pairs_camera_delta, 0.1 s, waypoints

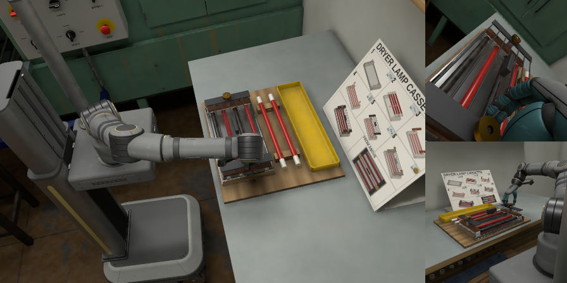R 100 50 1113, 13 62 77, -3 -78 63, 35, tips 13 15 105, 20 63 105, 6 63 105. Base. Camera 1009, -13 -62 -78

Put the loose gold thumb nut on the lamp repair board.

position x=-1 y=+1 z=-1 rotation rx=+4.3 ry=+19.9 rz=+25.1 grip=+1 thumb thumb_x=+0 thumb_y=-1 thumb_z=+0 index index_x=+0 index_y=-1 index_z=+0 middle middle_x=+0 middle_y=+0 middle_z=+0 | base forward=+0 left=+0 turn_left=+0.0
